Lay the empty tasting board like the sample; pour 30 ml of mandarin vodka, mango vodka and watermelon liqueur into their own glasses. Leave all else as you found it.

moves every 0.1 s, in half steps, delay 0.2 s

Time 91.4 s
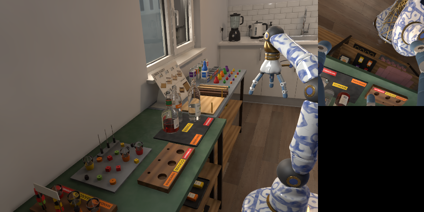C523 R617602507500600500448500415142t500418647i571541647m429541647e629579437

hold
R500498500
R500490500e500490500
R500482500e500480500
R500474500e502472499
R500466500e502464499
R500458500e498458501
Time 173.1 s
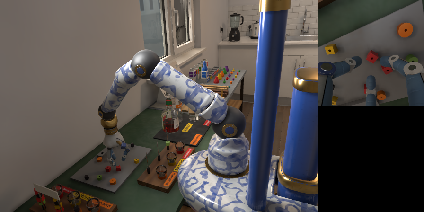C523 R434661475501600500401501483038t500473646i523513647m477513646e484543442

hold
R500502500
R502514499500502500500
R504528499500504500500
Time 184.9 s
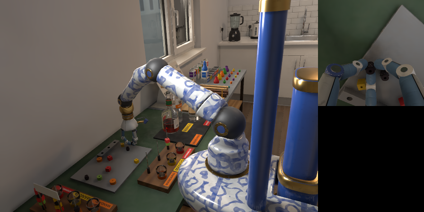C523 R446666523500600500460500408014t500484647i513507647m487507647e492557476

R573446472498528501500
R577450471499530498500e537434462
R577450471499530498500e537440460
R575450472497530499500
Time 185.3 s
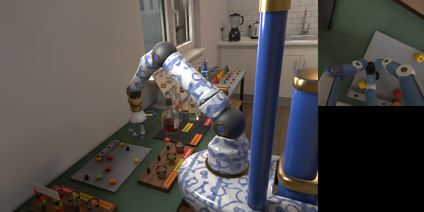C523 R461654518499600500443500418014t500484647i513507647m487507647e500542470

R577450473497530499500
R575452472499528498500
R576452469499530498500
R569456472497526499500
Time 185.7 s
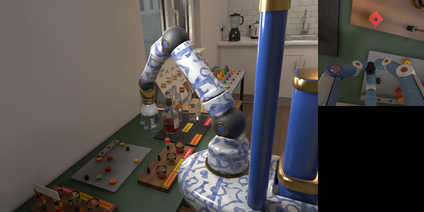C523 R478643512499600500426500433014t500484647i513507647m487507647e510529461

R554464479497520499500
R538476487499516498500
R515490495
hold
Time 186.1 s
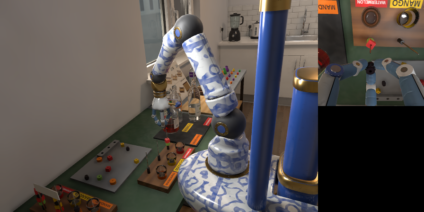C523 R491634507499600500415500447014t500484647i513507647m487507647e521520453

R500500500
hold
R506504498
R513514494
